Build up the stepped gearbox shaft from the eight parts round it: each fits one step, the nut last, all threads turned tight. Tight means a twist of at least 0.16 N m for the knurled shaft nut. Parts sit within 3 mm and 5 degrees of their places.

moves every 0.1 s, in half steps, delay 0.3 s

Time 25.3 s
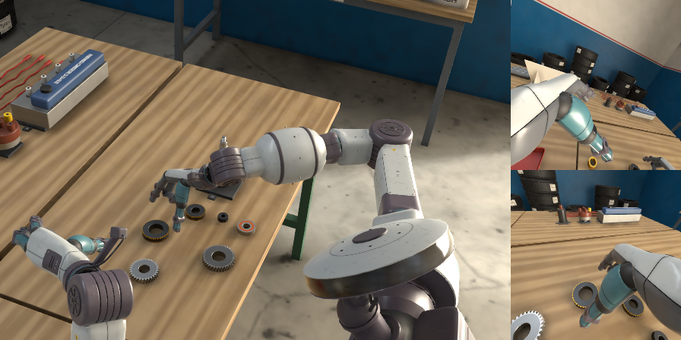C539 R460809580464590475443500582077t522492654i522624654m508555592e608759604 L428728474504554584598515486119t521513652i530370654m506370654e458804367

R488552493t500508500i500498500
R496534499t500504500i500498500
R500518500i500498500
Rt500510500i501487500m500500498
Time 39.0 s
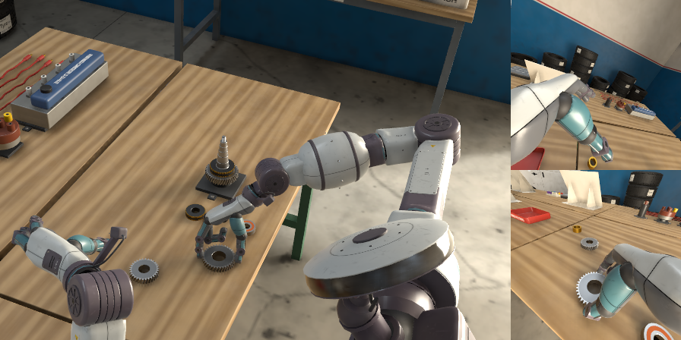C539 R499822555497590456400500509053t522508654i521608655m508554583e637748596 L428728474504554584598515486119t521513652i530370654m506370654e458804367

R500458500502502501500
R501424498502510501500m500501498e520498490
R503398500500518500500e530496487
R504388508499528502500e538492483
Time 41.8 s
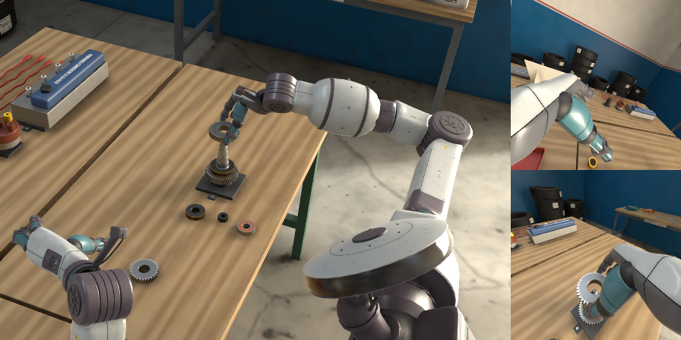C539 R498775633456590493485500599053t521508654i522608655m508556578e640745595 L428728474504554584598515486119t521513652i530370654m506370654e458804367

hold
R503508500
R504522501
R503536502
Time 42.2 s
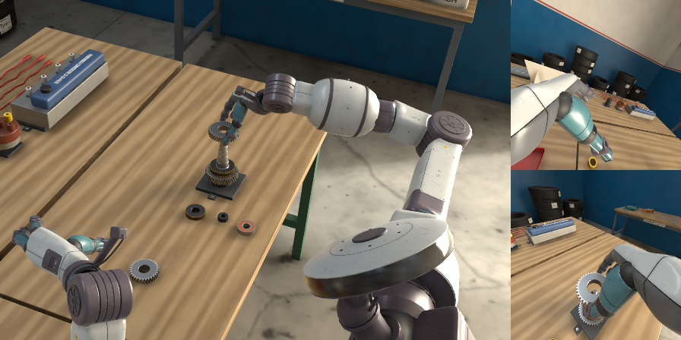C539 R498775634456590494486500599054t523508654i522608655m508556578e640745595 L428728474504554584598515486119t521513652i530370654m506370654e458804367

R502544501
R501556498
R501562498e504502498
R500562500e500506500
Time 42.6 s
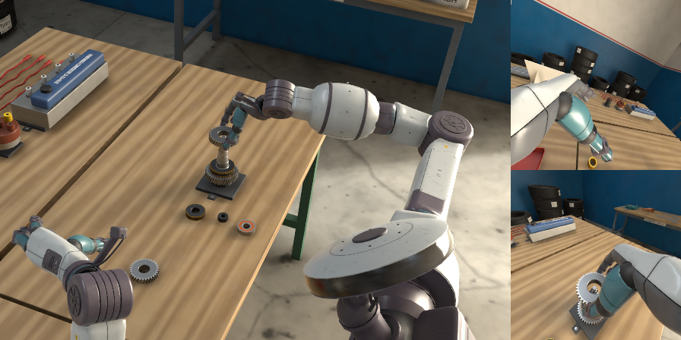C539 R498781634457590494486500599054t523508654i522608655m508556578e641745595 L428728474504554584598515486119t521513652i530370654m506370654e458804367

R500556500
R501548498
R501540498
R503528500
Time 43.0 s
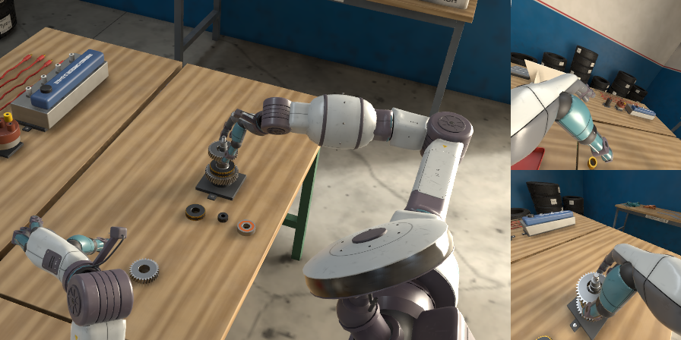C539 R498794634457590494486500599054t523508654i522608655m508556578e641745594 L428728474504554584598515486119t521513652i530370654m506370654e458804367

R501520498
R501508498
Rt502538494
hold
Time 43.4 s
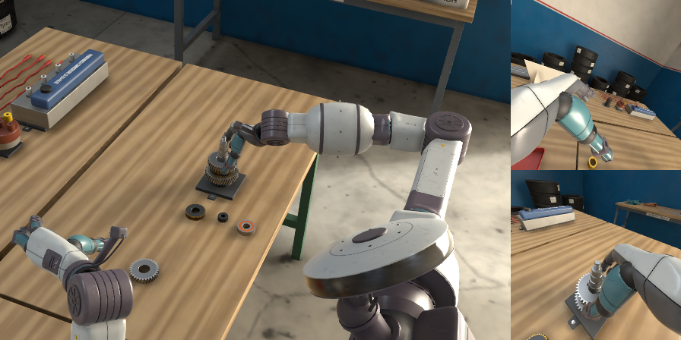C539 R498803634457590494486500599053t523508654i521608655m508556578e641745594 L428728474504554584598515486119t521513652i530370654m506370654e458804367

hold
R500498500t501519499i501481499
Rt501500500i500499500
R501496498i500501500
R504492498t501500500
R510480500t500500501i501500500
R519464502t500499500i501500500
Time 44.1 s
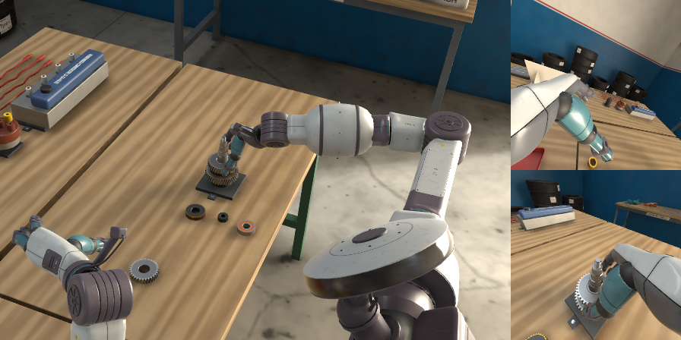C539 R498804634456590494486500599055t522507653i521609655m508556578e641745595 L428728474504554584598515486119t521513652i530370654m506370654e458804367

R530440503500498500500t500495500i500504500m500500501
R541420505t499492499i499508500m500499506e540490480
R545406506500494500500t499493500m500499507e541494478
R548402506500490500500m500500507
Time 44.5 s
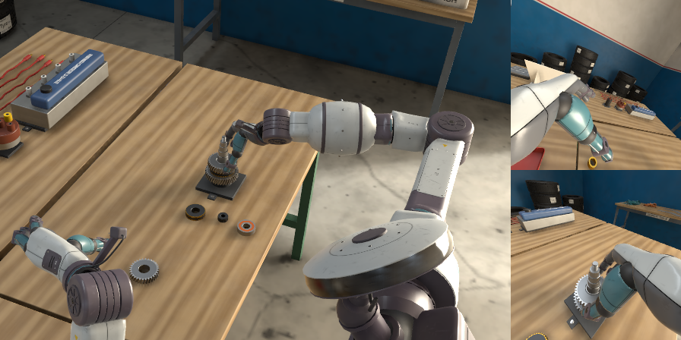C539 R500800634456590494486500599057t523506654i522610655m508556578e643744594 L428728474504554584598515486119t521513652i530370654m506370654e458804367

R548400503500486500500i500501500m500500508
R539402494500486500500m500500507
R512420467498486499500e509502494
R484446438498486499500m500500503e491508506
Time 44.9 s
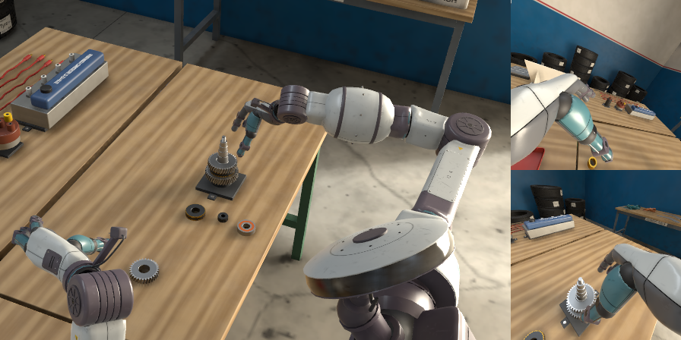C539 R509782635456590492482500598068t522498653i521618655m508555585e651742589 L428728474504554584598515486119t521513652i530370654m506370654e458804367

R454484421501484498500e476508515
R438514416500484500500e464508521
R430530416498484499500e455512527
R432534417498484499500e453514527
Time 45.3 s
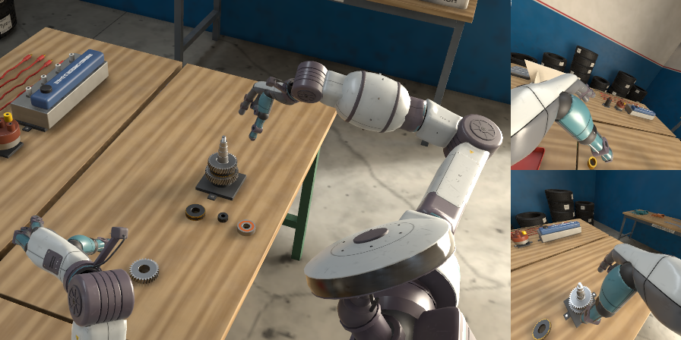C539 R512765629457590488472500596068t522498654i521618655m508555592e655741587 L428728474504554584598515486119t521513652i530370654m506370654e458804367

R434534418500484500500
R432532417499482502500
R431532419499482502500
R431534419500482500500
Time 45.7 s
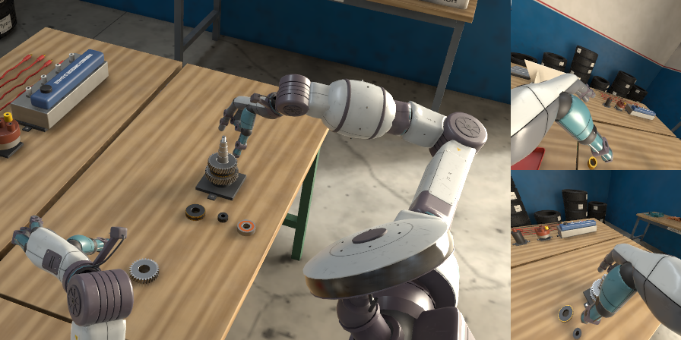C539 R499769611460590484462500592068t522498654i521618655m508555593e646743592 L428728474504554584598515486119t521513652i530370654m506370654e458804367

R431534419500484500500
R432532417500484500500
R434532418500482500500
R432532417499482502500
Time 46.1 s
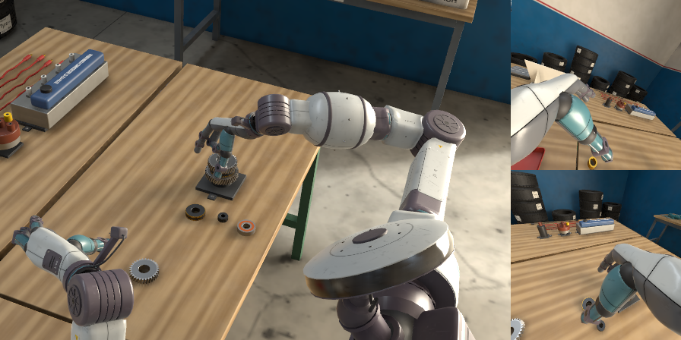C539 R486776594462590479450500587068t522498654i521618655m508555593e634746597 L428728474504554584598515486119t521513652i530370654m506370654e458804367

R432534417499482502500
R431534419500484500500
R432534420500484500500e412526512
R434534418500484500500e412526507
